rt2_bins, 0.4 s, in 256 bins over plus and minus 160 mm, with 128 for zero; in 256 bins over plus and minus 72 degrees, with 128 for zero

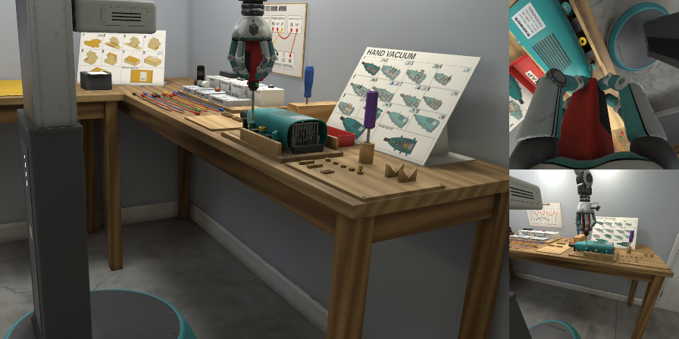R 395 -192 1044, 2 0 -100, -17 98 -1, 37, tips 0 -29 145, 21 -8 145, 15 20 145, -17 19 145, -30 -10 145. Base. Camera -278 -1449 1179, 47 84 -27, 88 -47 4

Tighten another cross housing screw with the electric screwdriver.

0 128 127 128 128 128 128 218 128 128 128 128 128 128 128 128 128 128 128 128 128 128 126 128 128 128
